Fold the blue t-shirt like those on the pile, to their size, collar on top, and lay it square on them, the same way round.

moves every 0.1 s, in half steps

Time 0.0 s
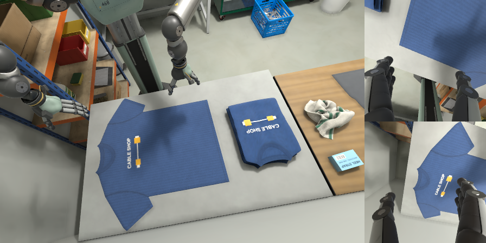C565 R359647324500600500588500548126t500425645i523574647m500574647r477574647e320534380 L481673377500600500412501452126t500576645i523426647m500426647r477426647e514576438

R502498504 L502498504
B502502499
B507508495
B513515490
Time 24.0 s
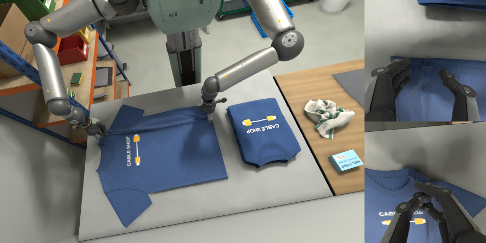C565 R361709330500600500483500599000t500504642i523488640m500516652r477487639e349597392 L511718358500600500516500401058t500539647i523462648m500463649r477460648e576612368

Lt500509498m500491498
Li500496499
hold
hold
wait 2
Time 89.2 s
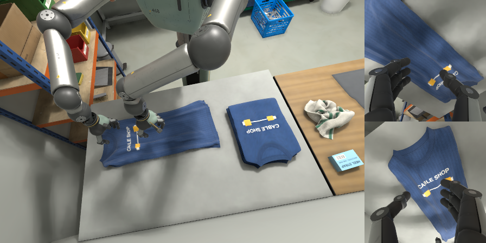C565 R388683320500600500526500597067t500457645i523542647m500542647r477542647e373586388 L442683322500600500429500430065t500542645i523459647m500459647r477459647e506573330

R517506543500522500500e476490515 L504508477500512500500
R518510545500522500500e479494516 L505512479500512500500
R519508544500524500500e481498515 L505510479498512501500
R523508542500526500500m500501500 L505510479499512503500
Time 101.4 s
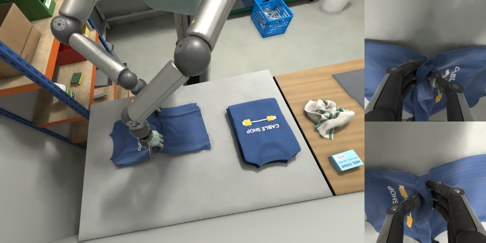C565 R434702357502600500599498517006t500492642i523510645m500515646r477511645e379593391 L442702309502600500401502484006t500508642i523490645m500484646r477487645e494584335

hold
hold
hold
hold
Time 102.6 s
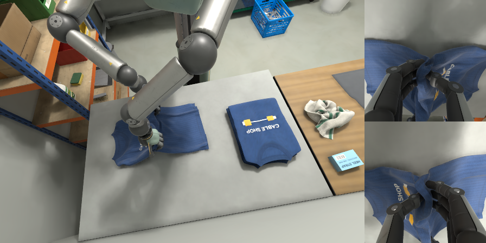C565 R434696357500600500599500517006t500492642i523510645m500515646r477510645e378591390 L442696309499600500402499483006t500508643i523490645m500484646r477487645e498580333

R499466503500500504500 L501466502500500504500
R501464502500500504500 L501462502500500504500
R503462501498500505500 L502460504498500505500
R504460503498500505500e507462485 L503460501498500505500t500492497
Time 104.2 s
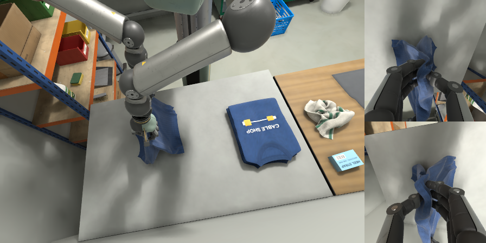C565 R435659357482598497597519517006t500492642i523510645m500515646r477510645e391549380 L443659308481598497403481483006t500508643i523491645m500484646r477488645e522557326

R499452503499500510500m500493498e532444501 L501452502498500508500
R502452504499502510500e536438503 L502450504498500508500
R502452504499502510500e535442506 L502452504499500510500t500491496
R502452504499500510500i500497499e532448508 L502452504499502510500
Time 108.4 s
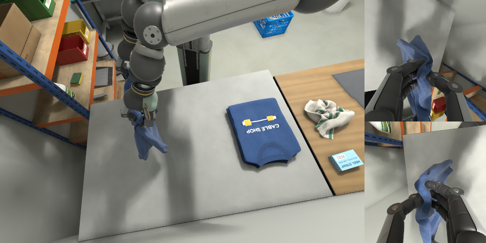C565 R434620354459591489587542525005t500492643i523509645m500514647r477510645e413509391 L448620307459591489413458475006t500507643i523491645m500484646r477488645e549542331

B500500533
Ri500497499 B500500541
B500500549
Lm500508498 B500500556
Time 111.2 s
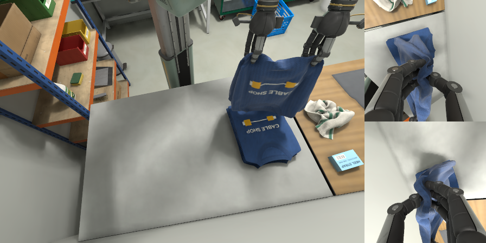C565 R550620364492591458517542589005t500492643i523508645m500515647r477509645e507509361 L598620355492591459483458411005t500506643i523493645m500484647r477490645e622542456

hold
hold
hold
hold
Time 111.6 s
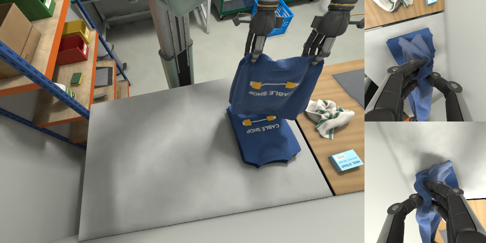C565 R550620364492591458516542589005t500492643i523508645m500515647r477509645e507509362 L598620355492591458483458411005t500506643i523493645m500484647r477490645e622542456

hold
hold
hold
hold
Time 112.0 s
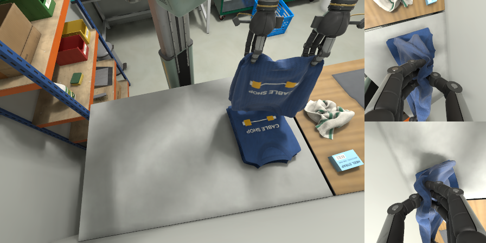C565 R550620364492591458516542589005t500492643i523508645m500515647r477509645e507509361 L598620355492591459483458411005t500506643i523493645m500484647r477490645e622542456

hold
hold
hold
hold
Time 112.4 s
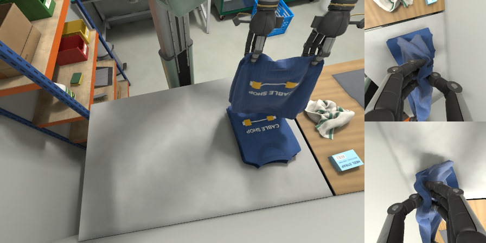C565 R550620364492591458516542589005t500492643i523508645m500515647r477509645e507509362 L598620355492591458483458411005t500506643i523493645m500484647r477490645e622542456

hold
hold
hold
hold
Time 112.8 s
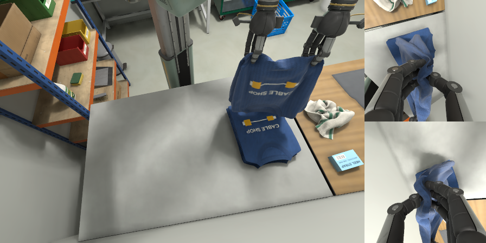C565 R550620364492591458516542589005t500492643i523508645m500515647r477509645e507509362 L598620355492591459483458411005t500506643i523493645m500484647r477490645e622542456

hold
hold
hold
hold
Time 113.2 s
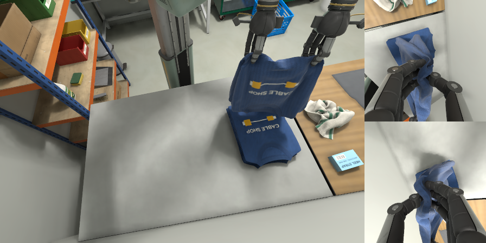C565 R550620364492591458516542589005t500492643i523508645m500515647r477509645e507509362 L598620355492591459483458411005t500506643i523493645m500484647r477490645e622542456

hold
hold
hold
R497498499 L497498499
R499498489500498500500 L499498494499496498500
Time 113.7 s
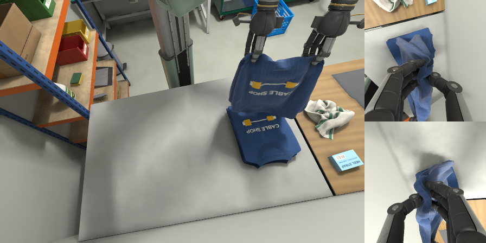C565 R550620364492591458516542589005t500492643i523508645m500515647r477509645e507509361 L598620355492591458484458411005t500506643i523493645m500484647r477490645e622542456

R501496477497494499500 L501498486497494499500
R501496468497492499500 L503498480497492499500
R503498464497492499500 L504498477497492499500
R504498461496492500500 L506496474496492500500
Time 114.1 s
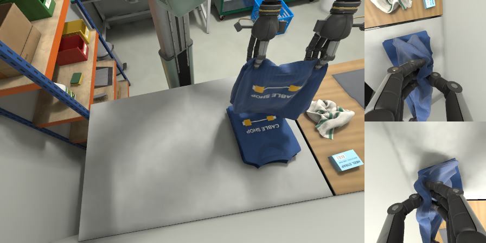C565 R551620356495590456511544589005t500492643i523508645m500515647r477509645e505509359 L600620350495590456489456411005t500506643i523493645m500484647r477490645e621542453

R505498459496490500500 L508496473496490500500
R507496455496490500500 L507496471496490500500
R507498451496490500500 L506498469496490500500
R506498449496490500500 L509498466494490501500
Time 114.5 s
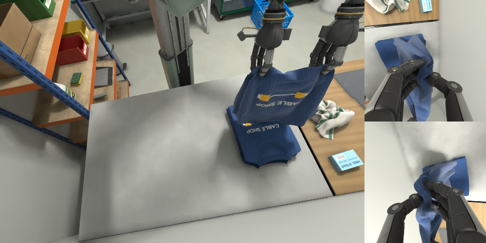C565 R554620346497588453504547588005t500492643i523508645m500515647r477509645e503509356 L603620343498588453496453412005t500506643i523493645m500484647r477490645e620543449

R507498446495490498500e492502490 L508498461494490501500
R508498443495490498500 L508498461496490500500
R510498442493490499500 L507496459495490498500
R508498443494490501500 L507496455493490499500
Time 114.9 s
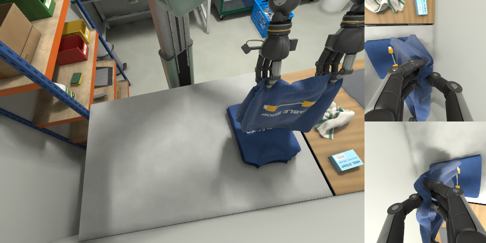C565 R556620333501586449498551586005t500492643i523508645m500515647r477509645e501510354 L605620334501586449502449414005t500506643i523493645m500484647r477490645e618545444

R509498441496490500500 L506498453493492499500
R509498438495492498500e489520467 L506498453495492498500
R508498439493494499500e492526464 L507498451493492499500
R506498440493494499500e491526466 L506498449493494499500
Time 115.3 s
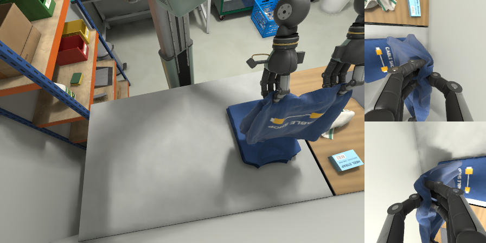C565 R559620320504584446493554584005t500492643i523508645m500515647r477509645e499513348 L608620324504584446507446416005t500506643i523493645m500484647r477490645e615546436

R508498439492494498500e489530463 L506498449493494499500
R509500441494494497500e489534463 L506498449493494499500
R509500441495494498500e489538463 L506498449495494498500
R508500439493496499500e493534470 L505500447495496498500
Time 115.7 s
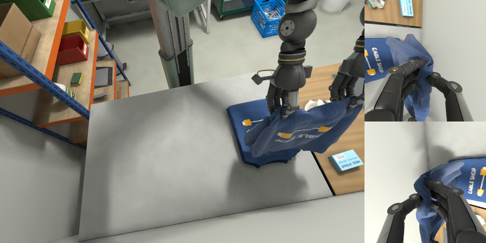C565 R561620305507581442490558581005t500492643i523508645m500515647r477509645e496520340 L610620310507581442510442419005t500506643i523493645m500484647r477490645e610548428

R508500439493496499500e495534473 L505502447493496499500
R508502443495496498500e492536473 L507504451493496499500
R509502445495496498500e491540471 L507502451493496499500
R507502446495496498500e495540473 L505502451495496498500
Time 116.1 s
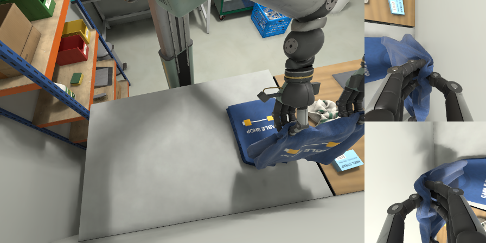C565 R563621292509579440488561578005t500492643i523508645m500515647r477509645e493527334 L612621300509579439512439422005t500506643i523493645m500484647r477490645e603552418

R506504449495498498500e500532484 L504502452495498498500r500503499
R507504451494498497500e504524491 L505502454494498497500
R507502455492498498500e503528489 L507504458495498498500
R506500460e501534486 L507504462496498500500
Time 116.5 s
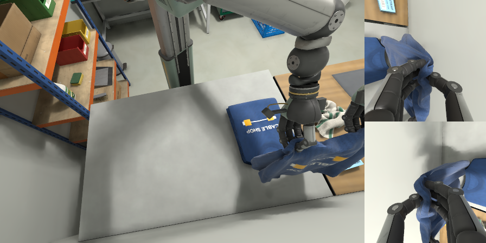C565 R565622280511576436488565575005t500492643i523508645m500515647r477509645e492532330 L614622288510577437512436424005t500506643i523493645m500484647r477490645e593556409

R505502463496498500500e502532487 L506502465495498498500
R506502465e503532489 L503504469495498498500
R505502472496500497500e503532489 L501504477r500503499e412540452
R501500486e503524494 L499498489497500499500e434532467
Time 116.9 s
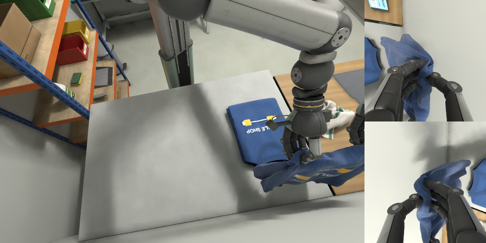C565 R567623272511575434488567574005t500492643i523508645m500515647r477509645e492538328 L615624279511575435512434426005t500506643i523493645m500484647r477490645e579562399

Le474516487
L500496513497498499500
L501496515
hold
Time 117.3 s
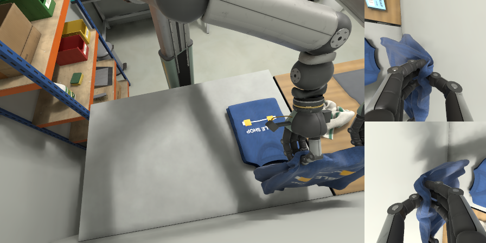C565 R567623272511574434488567573005t500492643i523508645m500515647r477509645e491539327 L616623279512574434512433427005t500506643i523493645m500484647r477490645e577562398

hold
hold
hold
hold
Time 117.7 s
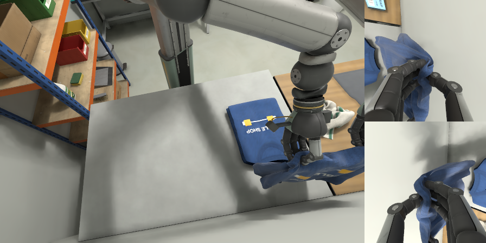C565 R567623272511574434488567574005t500492643i523508645m500515647r477509645e491539327 L615623279512574434512433427005t500506643i523493645m500484647r477490645e577562398

hold
hold
hold
hold
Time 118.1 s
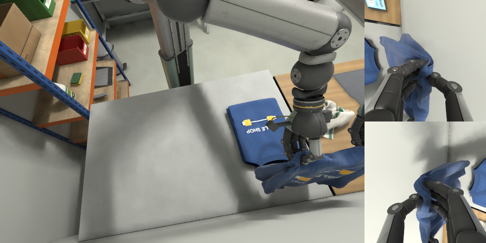C565 R567623272511574434488567573005t500492643i523508645m500515647r477509645e491539327 L615623279512574434512433427005t500506643i523493645m500484647r477490645e577562398

hold
hold
hold
hold
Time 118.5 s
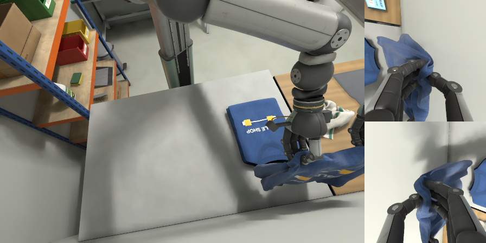C565 R567623272511574434488567573005t500492643i523508645m500515647r477509645e491539327 L615623279512574434512433427005t500506643i523493645m500484647r477490645e577562398

hold
hold
hold
hold
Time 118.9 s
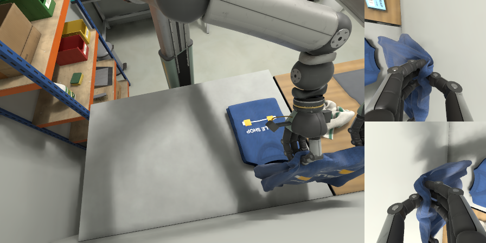C565 R567623272511574434488567573005t500492643i523508645m500515647r477509645e491539327 L616623279512574434512433427005t500506643i523493645m500484647r477490645e577562398

hold
hold
hold
R498508508 L496506514e487516493
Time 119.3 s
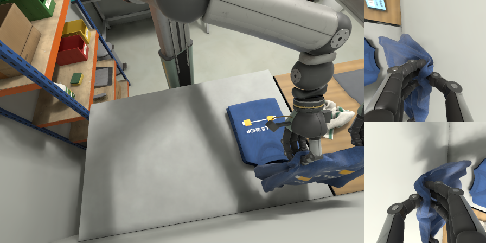C565 R567623272511574434488567573005t500492643i523508645m500515647r477509645e491539327 L616623279512574434512433427005t500506643i523493645m500484647r477490645e577562398

R498518513 L494518519e494522497
R498522513 L494526522e519518510
R499524514 L497524524e539514517
R499526519 L496526525e540514519
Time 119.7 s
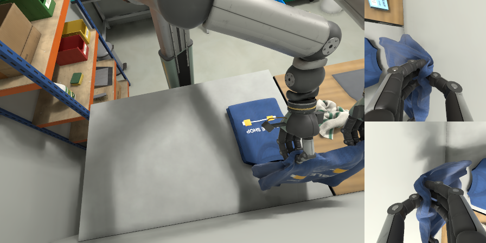C565 R566629274511574434488567574005t500492643i523508645m500515647r477509645e492541327 L615629282512574434512433427005t500506643i523493645m500484647r477490645e582565401

R497526520 L496526525e533512519
R495528521 L494526526
R495530521 L493528524
R494530522 L493530524
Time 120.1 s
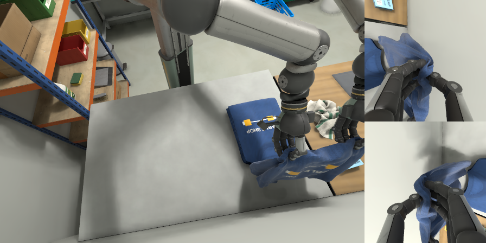C565 R566636278511574434488567573005t500492643i523508645m500515647r477509645e493544327 L614636286512574434512433427005t500506643i523493645m500484647r477490645e591568407

R495530523 L494530526
R495530528 L496530530
R494530531 L495532532
R493532533 L494532535
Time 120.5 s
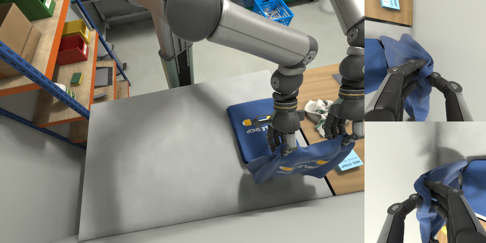C565 R565644283511574434488567573005t500492643i523508645m500515647r477509645e495548326 L613644292512574434512433427005t500506643i523493645m500484647r477490645e598571412

R494532535 L494530535
R492532536 L493532538
R492530536 L493532538
R492532539 L493532541
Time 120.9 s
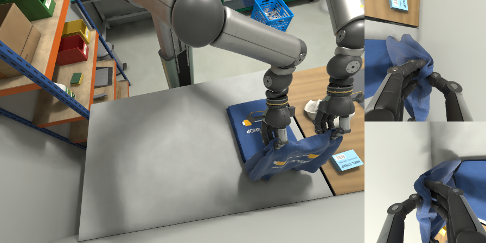C565 R564650290511574434488567573005t500492643i523508645m500515647r477509645e497552327 L612650298512574434513433427005t500506643i523493645m500484647r477490645e604575419

R493534541 L493532541
R493532541 L493532541
R493532541 L492532539
R493532541e521520514 L492532539
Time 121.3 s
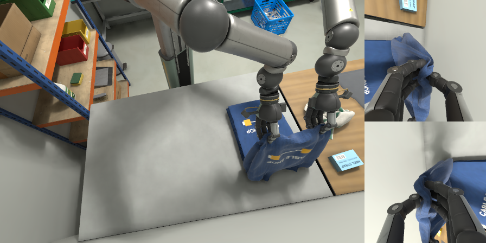C565 R562659299511574434488567573005t500492643i523508645m500515647r477509645e500557328 L610659308512574434513433427005t500506643i523493645m500484647r477490645e609579426

R493534541 L493532541
R492532539503500501500i500497500 L493532541503500501500
R491532542 L493534541
R491532542 L492532539
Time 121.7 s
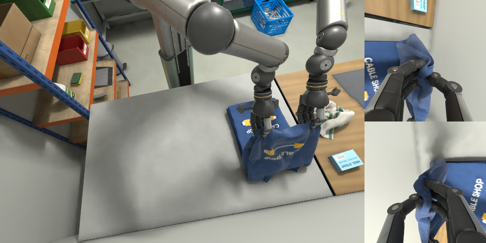C565 R561667308511575435488566574005t500492643i523507645m500515647r477509645e504562331 L609667316511575435513434426005t500506643i523493645m500484647r477490645e612582432

R490532540503500501500t500509496m500491497r500497499 L493532541503500501500
R491532542i500498499 L493532542
R493530541503500501500 L493530541503500501500
R491530542504500500500 L491530542
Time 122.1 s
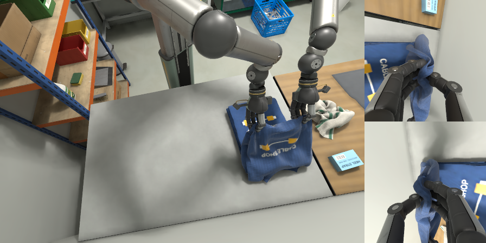C565 R559674317510577437487564576005t500492643i523507645m500515647r477509645e507568333 L608674325511577437513436424005t500506643i523493645m500484647r477490645e615585438

R493528541 L490530540503502501500
R491528542503500501500 L493530541504500500500
R491528542503500501500 L491528542
R491528542504500500500 L491526542503500501500
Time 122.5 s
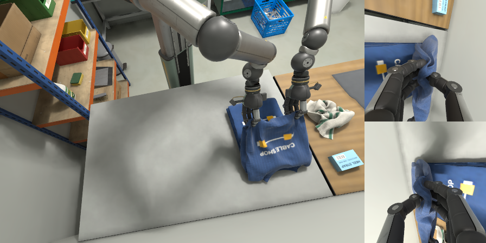C565 R558680325510578438487562577005t500493643i523507645m500515647r477509645e509573336 L606680333511578438513437423005t500506643i523493645m500484647r477490645e616588443

R490526540 L493526541504500500500
R492524539503500501500 L492524539
R492524539503500501500e515520519 L490526540503500501500
R490524540503500501500e514518517 L492524539503500501500
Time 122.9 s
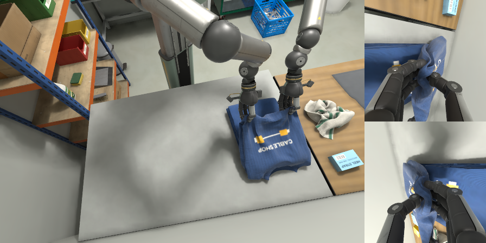C565 R556687334510580440487560579005t500493643i523507645m500515647r477509645e512578340 L605687343510580441514440421005t500506643i523493645m500484647r477490645e618590448

R493522541504498500500 L493522538503500501500
R492522539 L491522537503500501500e502504512
R491520537503500501500 L491520537504500500500
R490520535503500501500 L491518534
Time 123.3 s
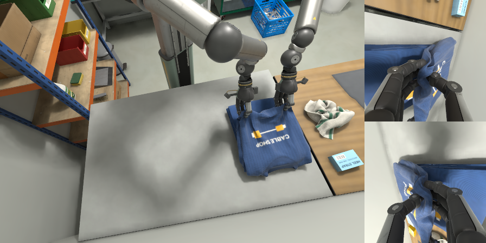C565 R555692343510581443486558580005t500493643i523507645m500515647r477509645e514582344 L603692351510581443514442420005t500506643i523493645m500484647r477490645e619591453

R490520535504500500500 L492520536503500501500
R491518534r500497499 L491518534503500501500
R491516534503500501500 L491516534504500500500
R492514532503500501500 L492516532
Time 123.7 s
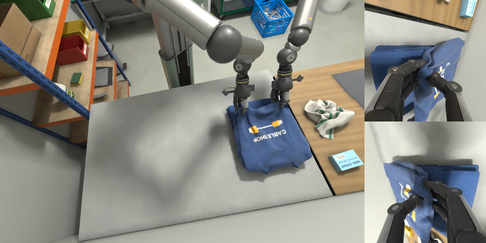C565 R554696350509583444486556581005t500493643i523507645m500515647r477509645e516587347 L602696359510583445514444418005t500506643i523493645m500483647r477490645e619593457

R492514532504500500500 L494516531503500501500
R493514529 L493514529503500501500
R492512527503500501500 L494510526503500501500
R492512527503500501500 L494512526
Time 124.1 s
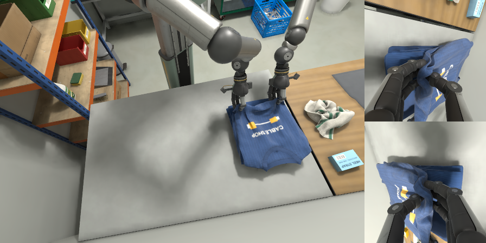C565 R552700356509584446486554583005t500493643i523507645m500515647r477509645e517590350 L601700365509584446515445417005t500506643i523493645m500483647r477490645e620594460

R493510524 L493512524502500499500
R494510522502500499500 L492510523504500500500
R494508519503500501500 L494506519
R495504512 L495502512
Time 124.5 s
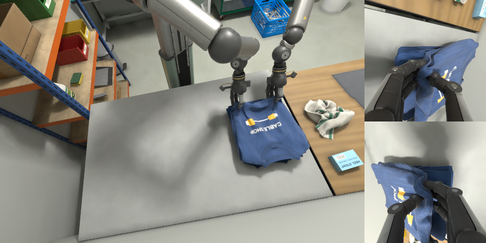C565 R552702361509585447486553583005t500493643i523507645m500515647r477509645e517593352 L600702369509585448514447416005t500506643i523493645m500483647r477490645e620594463

R497500504502500499500i500498499
hold
L497498499
hold
hold
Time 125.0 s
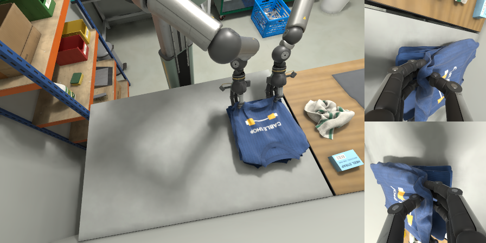C565 R552702361509585448486553584005t500493643i523507645m500515647r477509645e517593352 L600702369509585448514447416005t500506643i523493645m500483647r477490645e620595463

L498498501
L500498500
hold
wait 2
R496498505 L496498505
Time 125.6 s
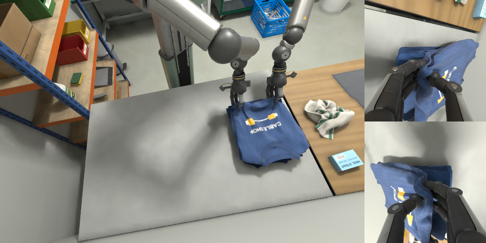C565 R552702361509585448486553584005t500493643i523507645m500515647r477509645e517593352 L601702369509585448514447416005t500506643i523493645m500483647r477490645e620595463

R496500509 L495500507
R495500512 L495500512
R495500512 L495500512
R495500512 L497500511
